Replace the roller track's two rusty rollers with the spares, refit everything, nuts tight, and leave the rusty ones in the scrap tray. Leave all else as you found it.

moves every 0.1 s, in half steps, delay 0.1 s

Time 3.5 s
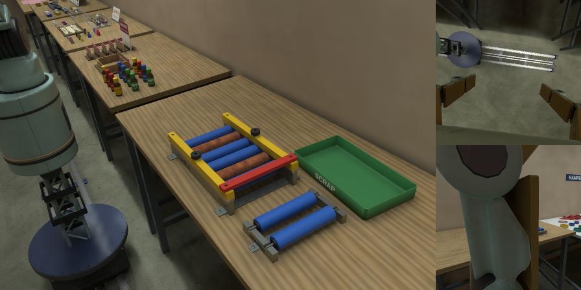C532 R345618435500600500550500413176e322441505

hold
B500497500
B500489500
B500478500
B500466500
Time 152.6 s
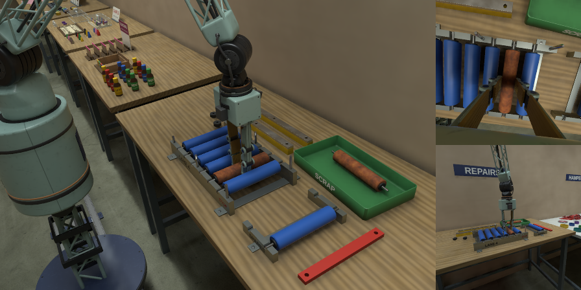C532 R502659479500600500550500414041e448470495

hold
hold
hold
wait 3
R500480500
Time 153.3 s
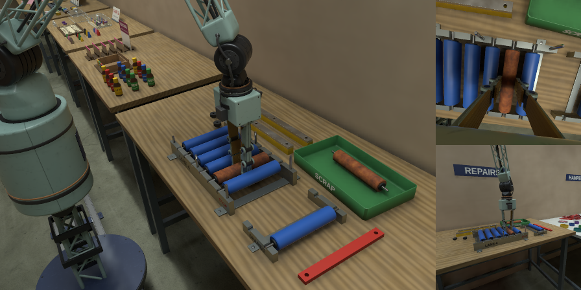C532 R502659479500600500550500414039e448470495

R500458500
R498442502
R502440500500498500500
R508448499500486500500
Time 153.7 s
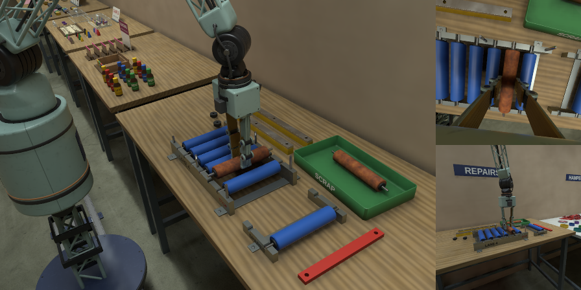C532 R502651479500600500550500414039e444465496

R519456495500472502500
R540464493500466502500
R558468492500466500500
R569476490500466500500
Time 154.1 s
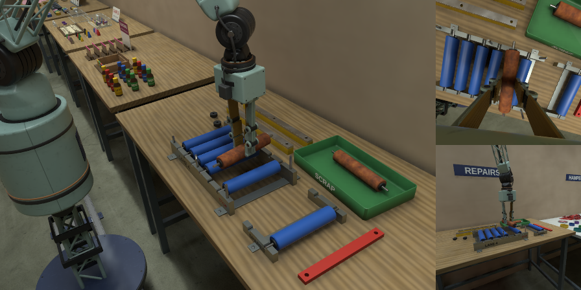C532 R507641479500600500565500424039e440461497

R573482486500466498500
R575486487501466496500
R575492487501464496500
R575496489499464496500
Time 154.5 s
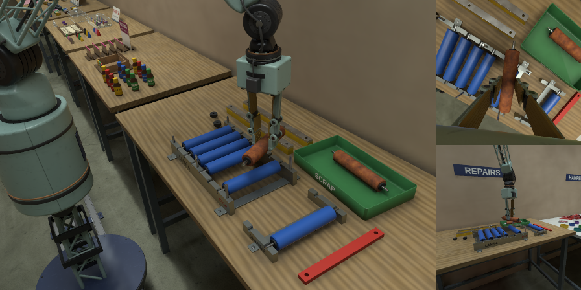C532 R522637476498600501582502443039e445466497

R575498487499466496500
R575500487499466496500
R575504487499466496500
R575508487499466496500
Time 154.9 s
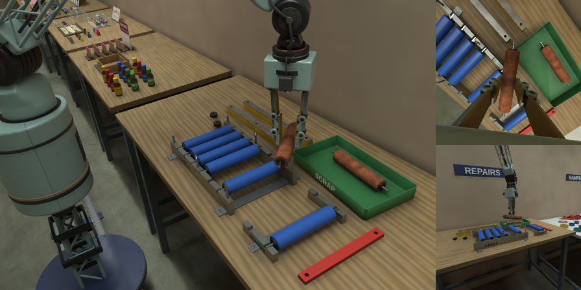C532 R539636473498600500595502468039e453475496

R575508487501466496500
R573514486501466496500
R573518486499466496500
R573524488499466496500
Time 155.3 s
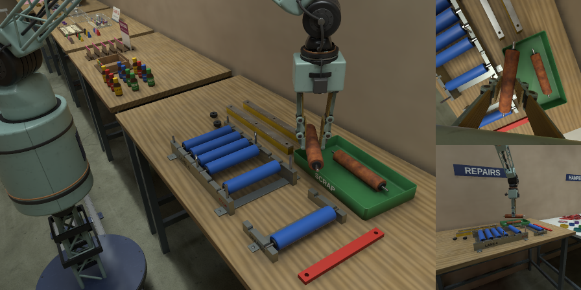C532 R555638470498600501600502494039e462488494

R569528490499466496500
R559536490499466496500
R548538490499466494500
R532536493501466494500
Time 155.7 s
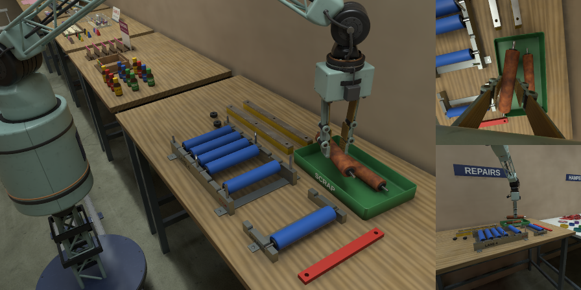C532 R570644468498600500598502521039e471503493

R515528497501468496500
R506520499498482498500
R500514500498494498500
hold
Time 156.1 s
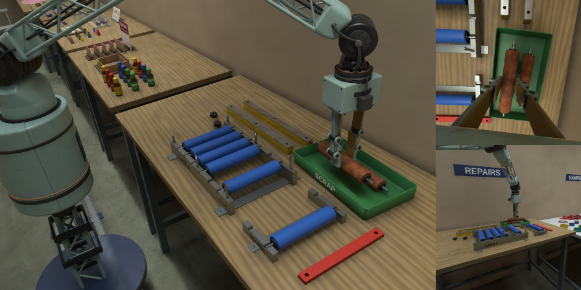C532 R575650467499600500591500541039e474510492

hold
R500498500
hold
R500502500
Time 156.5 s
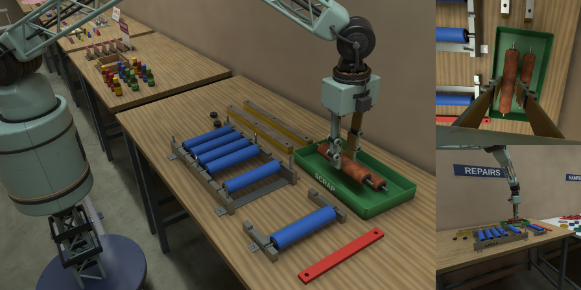C532 R574651467500600500591500542039e474510492

R496510499
R492522497500498500500
R494540497
R498548500
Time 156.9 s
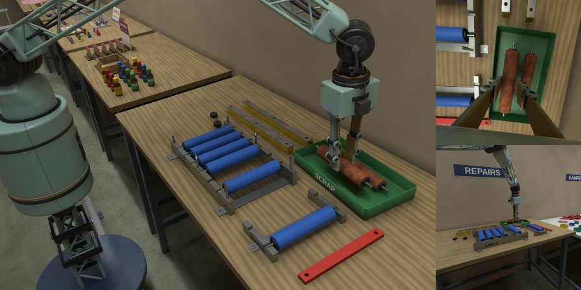C532 R574654466500600500591500542039e474511492

R500546500
R500530500
R500514500
hold
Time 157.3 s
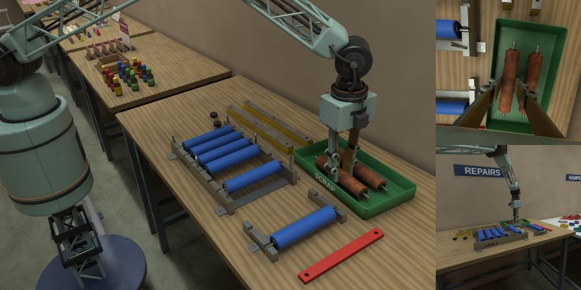C532 R573663466500600500591500542039e476516491

hold
R500502500500500500510
R500502500500500500505
hold
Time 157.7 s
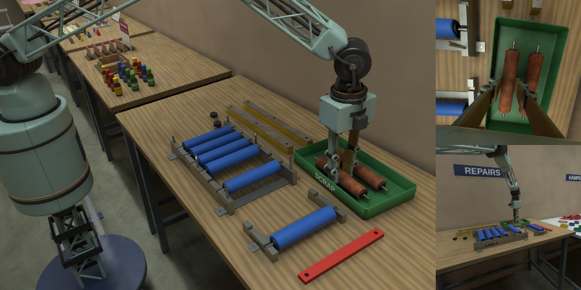C532 R573664466500600500591500542040e476516491

hold
hold
hold
hold
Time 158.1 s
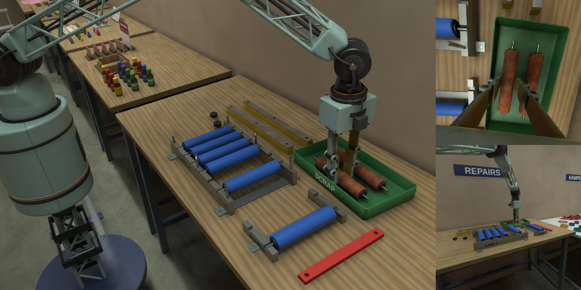C532 R573664466500600500591500542044e476517491

hold
R500486500
R500470500
R500460500
R496460497500504500504
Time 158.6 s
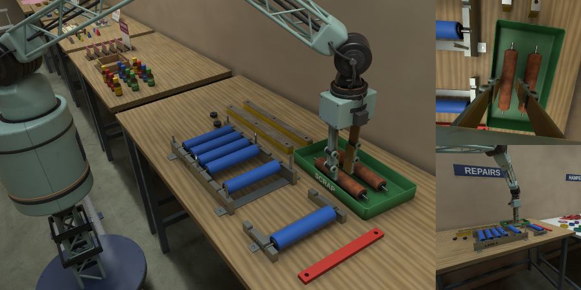C532 R573660466500600500591500542044e476514491

R487462481500528502500
R472464461502552502500
R456476437502564500500
R444484423500566500500
